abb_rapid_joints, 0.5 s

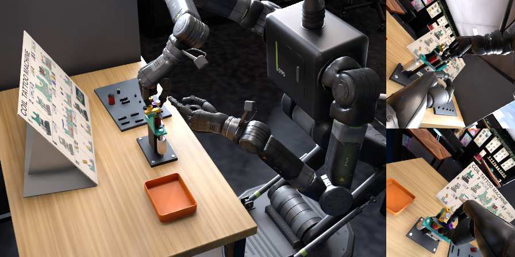R joints 126 15 -99 94 78 -82 78, 542 5 1014, 3 -6 -100, 100 1 3, 2, tips 16 34 124, 16 57 125, 7 45 63, -10 42 56, -22 41 51. L joints 16 13 -23 132 49 -39 72, 416 -33 976, 0 -99 13, -100 0 -2, 0, tips 33 -78 95, 28 -110 121, 6 -40 64, -10 -38 59, -22 -38 54. Torso joints 191. Base. Camera 916 1040 1798, -34 -71 -62, -90 43 0
T_ROB_R: MoveAbsJ [126.4,15.0,-98.6,93.6,78.0,-81.9,78.2], vmax, fine, tool0;
T_ROB_R: g_MoveTo 1.7;
T_ROB_R: Set_thumb [15.8,34.3,123.6];
T_ROB_R: Set_index [15.9,57.1,125.3];
T_ROB_R: Set_middle [6.5,44.9,62.6];
T_ROB_R: Set_ring [-9.8,41.9,56.4];
T_ROB_R: Set_little [-21.7,41.4,51.0];
T_ROB_L: MoveAbsJ [15.8,12.5,-22.6,131.6,48.8,-38.6,72.3], vmax, fine, tool0;
T_ROB_L: g_MoveTo 0.0;
T_ROB_L: Set_thumb [33.0,-77.7,94.5];
T_ROB_L: Set_index [28.5,-109.9,121.4];
T_ROB_L: Set_middle [5.6,-40.0,64.4];
T_ROB_L: Set_ring [-9.7,-37.8,58.9];
T_ROB_L: Set_little [-22.2,-37.6,54.4];
Set_torso [191.1];
Set_base [0.0,0.0,0.0];

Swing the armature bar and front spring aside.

T_ROB_R: MoveAbsJ [124.6,19.9,-96.2,97.3,78.0,-75.6,67.3], vmax, fine, tool0;
T_ROB_R: g_MoveTo 0.0;
T_ROB_R: Set_thumb [16.4,45.9,120.1];
T_ROB_R: Set_index [18.0,47.1,121.3];
T_ROB_R: Set_middle [6.5,44.9,62.9];
T_ROB_R: Set_ring [-10.3,42.7,55.6];
T_ROB_R: Set_little [-21.4,41.3,51.3];
T_ROB_L: MoveAbsJ [15.8,12.5,-22.6,131.6,48.7,-38.7,72.3], vmax, fine, tool0;
T_ROB_L: Set_thumb [33.0,-77.6,95.1];
T_ROB_L: Set_middle [5.6,-40.0,64.3];
T_ROB_L: Set_ring [-9.7,-37.1,58.9];
T_ROB_L: Set_little [-22.0,-38.0,54.1];
Set_base [0.0,-0.1,0.0];
